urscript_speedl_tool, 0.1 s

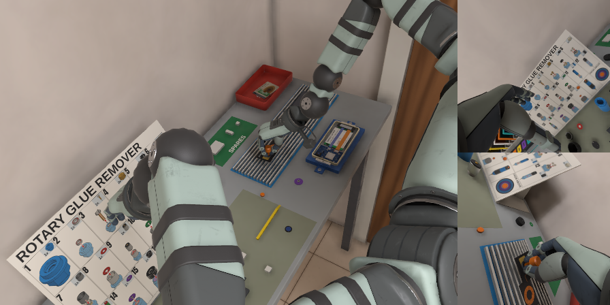R 21 822 797, -11 99 5, -98 -12 14, 0, tips 11 34 104, 21 47 105, 6 41 104, -8 36 47. L -198 548 390, 0 100 0, 84 0 -54, 81, tips 13 10 103, 18 -89 104, 3 -89 105, -11 -90 102. Base. Camera 879, -8 71 70, 99 11 0

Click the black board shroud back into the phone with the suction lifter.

speedl(in_tool([0.005, 0.036, 0.082, 0.00, 0.05, 0.00]), a=5) # right
rq_move(255) # right
set_thumb([0.000, 0.000, 0.000]) # right
set_index([0.000, 0.000, 0.000]) # right
set_middle([0.000, 0.000, 0.000]) # right
set_ring([0.000, 0.000, 0.000]) # right
speedl(in_tool([0.000, 0.000, 0.000, 0.00, 0.00, 0.00]), a=5) # left
rq_move(0) # left
set_thumb([0.000, 0.000, 0.000]) # left
set_index([0.000, 0.000, 0.000]) # left
set_middle([0.000, 0.000, 0.000]) # left
set_ring([0.000, 0.000, 0.000]) # left
set_base([0.000, 0.000, 0.00])
